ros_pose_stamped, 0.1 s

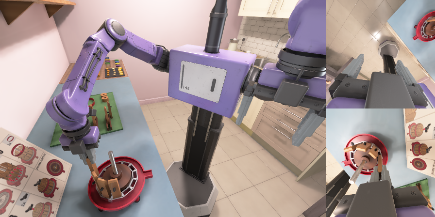R 595 -162 1046, 0 0 -100, 70 -71 0, 10. L 389 260 1267, 0 0 -100, 0 -100 0, 94. Base. Camera 710 216 1468, -68 -48 -56, -59 81 2
right_pose: {position: {x: 0.5945, y: -0.1623, z: 1.0461}, orientation: {x: 0.926, y: 0.378, z: 0.000, w: 0.001}}
right_gripper: {position: 0.0105}
left_pose: {position: {x: 0.3887, y: 0.2598, z: 1.2668}, orientation: {x: 1.000, y: 0.001, z: 0.000, w: 0.000}}
left_gripper: {position: 0.0940}
base: {forward: 0.0000, left: 0.0000, turn_left: 0.000}

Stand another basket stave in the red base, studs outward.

right_pose: {position: {x: 0.5960, y: -0.1544, z: 1.0300}, orientation: {x: 0.909, y: 0.417, z: 0.000, w: 0.001}}
right_gripper: {position: 0.0004}
left_pose: {position: {x: 0.3888, y: 0.2596, z: 1.2669}, orientation: {x: 1.000, y: 0.001, z: 0.001, w: 0.000}}
base: {forward: 0.0002, left: 0.0000, turn_left: 0.000}
